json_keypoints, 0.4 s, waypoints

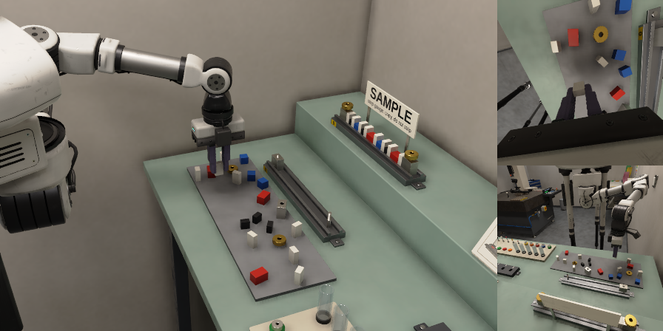R 694 93 87, 1 0 -100, 93 -36 1, 19. Base. Camera 5 -752 751, 58 63 -52, 74 -67 1
{"arm": {"points": [692.9, 93.4, 207.4, 675.6, 100.2, 87.3, 711.9, 86.1, 87.5]}, "base": [0.0, 0.0, 0.000]}

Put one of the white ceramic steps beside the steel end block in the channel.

{"arm": {"points": [853.3, 54.7, 210.7, 840.5, 59.7, 90.5, 869.6, 48.9, 90.9]}, "base": [0.3, 0.0, 0.000]}
